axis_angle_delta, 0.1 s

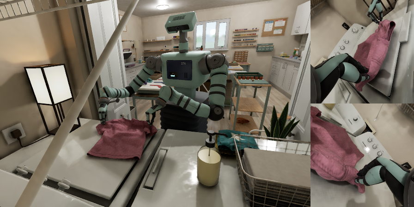R 539 -273 62, 23 9 -97, 80 55 24, 0, tips 14 32 106, 18 44 106, 6 42 107. L 414 -15 62, 19 -2 -98, -93 31 -18, 0, tips 13 -31 105, 19 -42 106, 2 -42 106. Base. Camera 1015 464 470, -76 -55 -35, -57 82 -6

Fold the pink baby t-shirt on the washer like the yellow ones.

right position: 0.7 0.0 1.0; rotation: 0.40 -0.92 0.00 2.7; thumb: 0.2 2.8 -1.3; index: -0.2 -1.7 -0.8; middle: -0.2 -1.1 -0.6
left position: 0.5 0.4 1.1; rotation: 0.22 -0.98 0.00 2.5; thumb: 0.2 -2.6 -1.1; index: -0.4 1.8 -0.9; middle: 0.2 0.8 -0.4
base: 0.0 0.0 0.0
